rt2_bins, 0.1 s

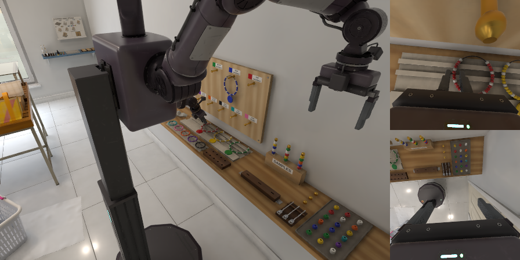R 370 -506 522, 0 0 -100, 0 -100 0, 110. L 600 370 43, 50 0 -86, 1 -100 0, 21. Base. Camera -214 -731 793, 48 71 -51, 82 -57 -2

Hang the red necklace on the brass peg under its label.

0 128 128 128 128 128 128 0 130 128 122 128 128 128 205 128 128 128
